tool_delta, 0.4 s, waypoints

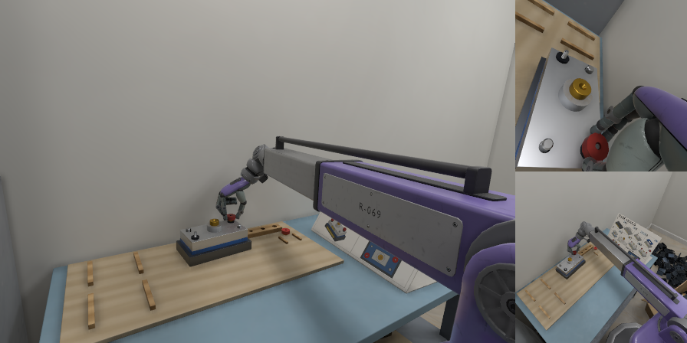R -77 367 911, 0 100 0, -99 0 -14, 26, tips 15 25 122, 24 66 123, 6 67 123, -9 32 78, -18 32 70. Base. Camera 473, 1 23 97, 100 -4 0

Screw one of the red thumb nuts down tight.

R500500500499499572481t504530487i498483495m499486493r501498494l503499494 B500500500
